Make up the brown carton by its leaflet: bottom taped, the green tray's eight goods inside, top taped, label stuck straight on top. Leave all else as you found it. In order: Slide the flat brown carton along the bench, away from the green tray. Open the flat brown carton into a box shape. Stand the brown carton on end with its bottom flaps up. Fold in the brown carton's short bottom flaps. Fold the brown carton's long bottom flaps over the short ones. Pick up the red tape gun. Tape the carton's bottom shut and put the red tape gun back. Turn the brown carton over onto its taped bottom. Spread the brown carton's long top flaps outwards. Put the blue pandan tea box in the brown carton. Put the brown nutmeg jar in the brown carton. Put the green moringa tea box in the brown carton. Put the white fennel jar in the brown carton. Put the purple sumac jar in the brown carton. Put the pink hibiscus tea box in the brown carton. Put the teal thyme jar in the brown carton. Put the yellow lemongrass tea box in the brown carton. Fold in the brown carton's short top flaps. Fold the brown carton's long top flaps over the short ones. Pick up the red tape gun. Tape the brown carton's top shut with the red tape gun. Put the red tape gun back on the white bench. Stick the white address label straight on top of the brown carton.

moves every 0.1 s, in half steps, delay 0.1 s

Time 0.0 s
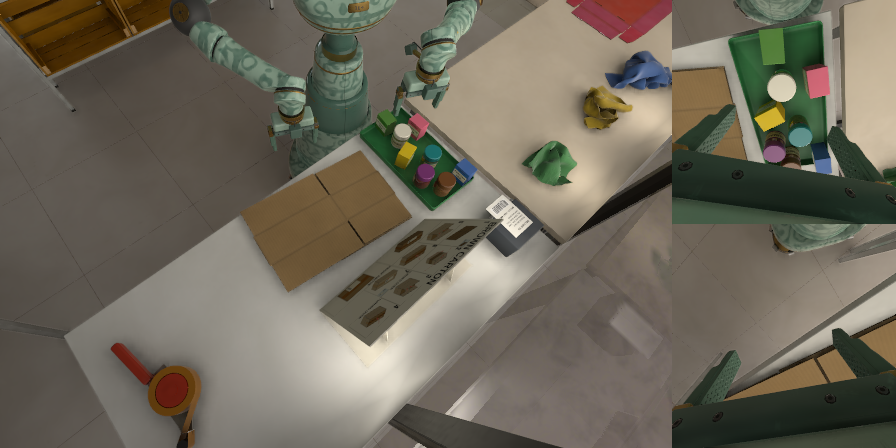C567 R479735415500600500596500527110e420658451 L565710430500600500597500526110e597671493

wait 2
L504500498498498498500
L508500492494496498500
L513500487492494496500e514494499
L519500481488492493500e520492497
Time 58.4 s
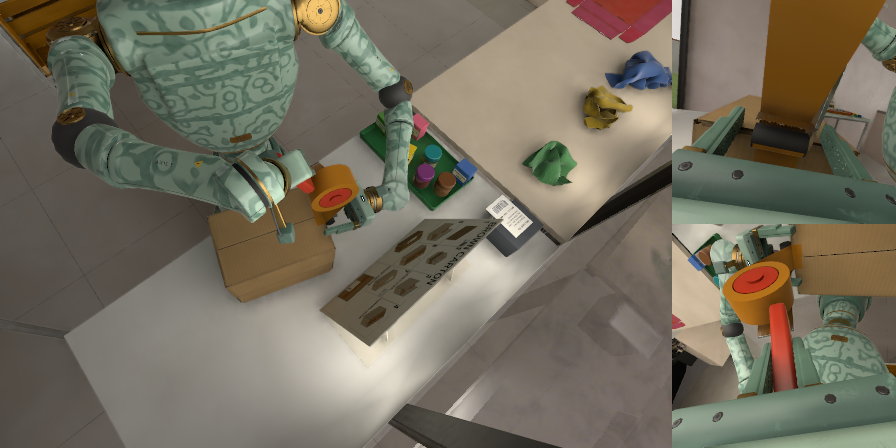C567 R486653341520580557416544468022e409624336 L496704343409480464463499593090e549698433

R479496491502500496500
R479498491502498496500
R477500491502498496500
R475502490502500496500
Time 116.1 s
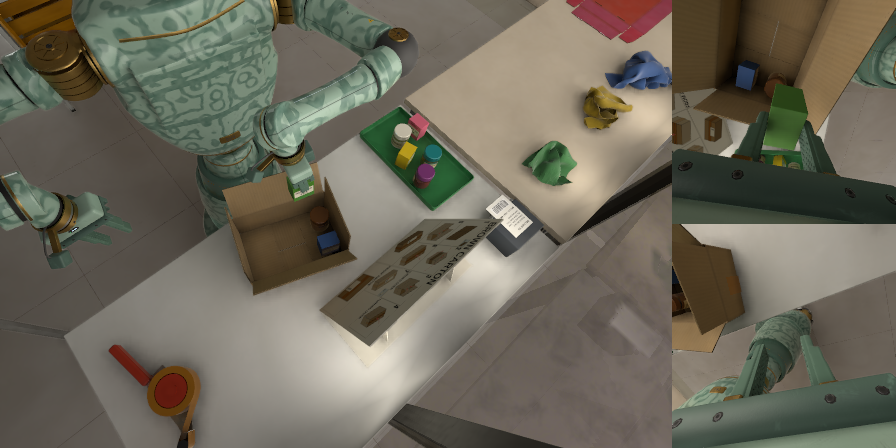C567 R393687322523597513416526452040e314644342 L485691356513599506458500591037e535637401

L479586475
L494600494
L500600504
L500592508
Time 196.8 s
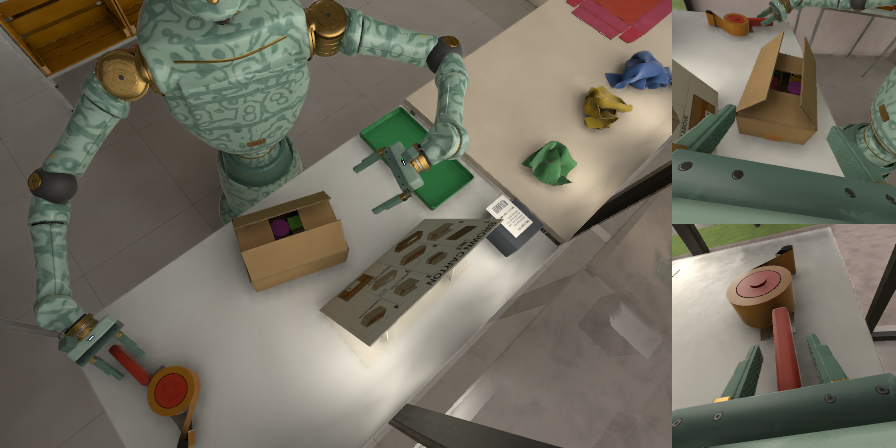C567 R387749259569547445438500422023e341701358 L525699357420553471465500594110e577676445

R500510502500500502477
hold
hold
R500508502502500502500
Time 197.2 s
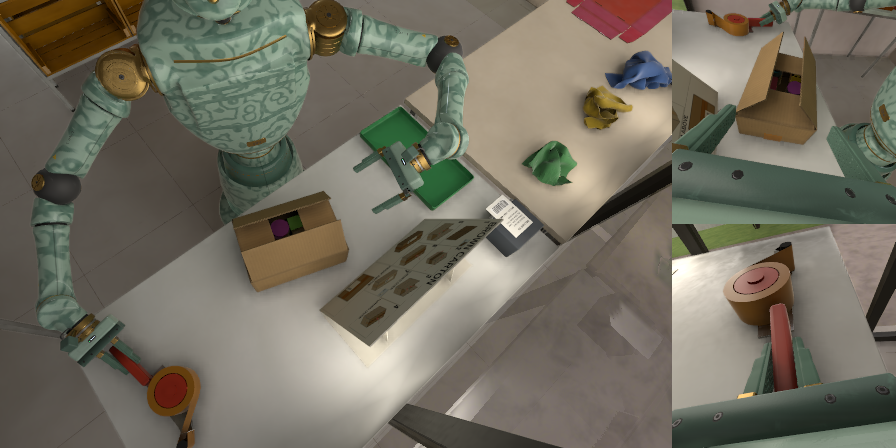C567 R387749259569546445438500422022e342702358 L525699357420553471465500594110e577676445

hold
hold
R500492502 L482502493498500508500
R500472502 L465508488493500516500
R500444502 L445512483490500525500e495526486
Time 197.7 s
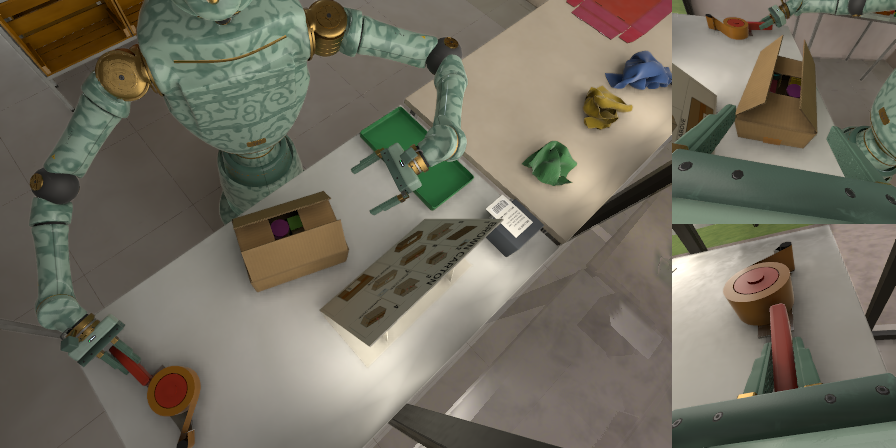C567 R387747259568549445437500422022e340700358 L521701355418548470465500594110e577678444

R500420502 L433516480488500531500
R502404506498500496500 L433520478486500533500
R503396512502498496500 L439524480486500535500
R504400534512498499500 L459532488488500535500
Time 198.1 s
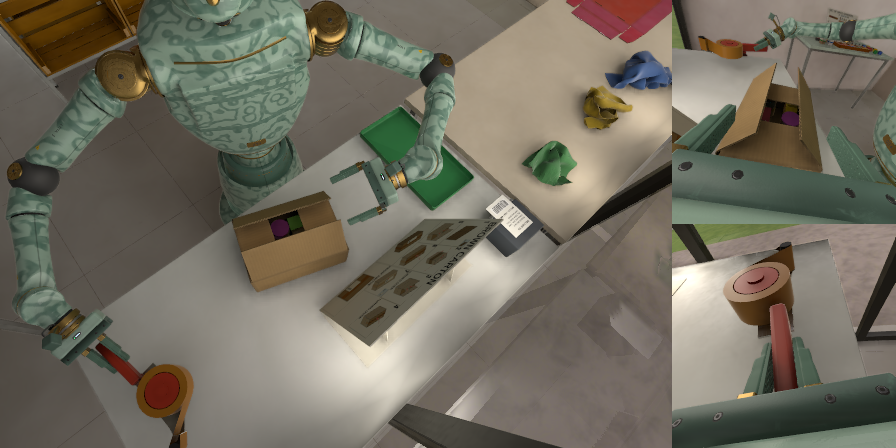C567 R387729260568550447438501422022e333689359 L507705350409523467466500594110e574688439

R507410558522498501500 L480540495488500531488
R508418573530496504500 L494544500490500525500
R510424575532496504500 L500544502493500520481
R512428571534498504500 L502542502495500516500
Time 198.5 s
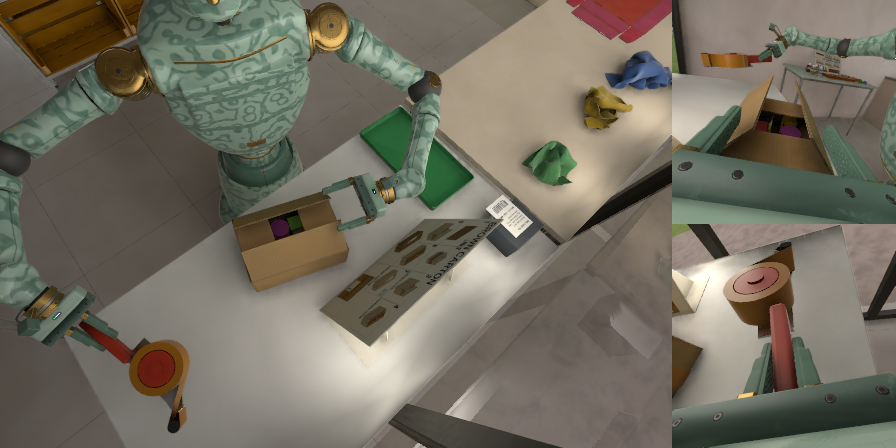C567 R388713272566563459439512422022e327679363 L504713350406503466466500594085e570698439

R514428567534498502500 L502544504495500512497
R514428563534498502500 L504542502495500512500
R517432559534496504500 L504540502497500512506
R519434553534496504500 L504536502497500510500
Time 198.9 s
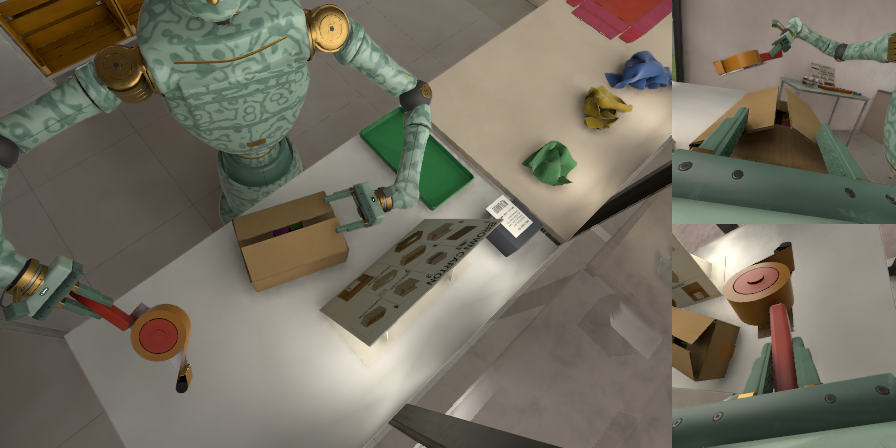C567 R390699287561576479438529427022e325672363 L505721350406491466466500594082e566706438

R521436549534498502500 L504532502497500510506
R521438547534498502500 L502528502498500508500
R521442543534496502500 L502528502500500504500
R524446539534496502500 L500520502500500500500
